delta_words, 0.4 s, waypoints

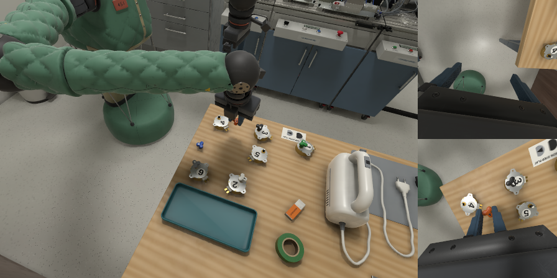R 106 478 427, 13 97 22, 86 0 -51, 21. L 108 436 679, 0 100 0, -50 0 -86, 110. Camera 560, 4 81 59, 100 -5 0

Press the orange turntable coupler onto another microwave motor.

R left 37 down 4 away 43 ccw 35 close 21 L right 0 tipaway 0
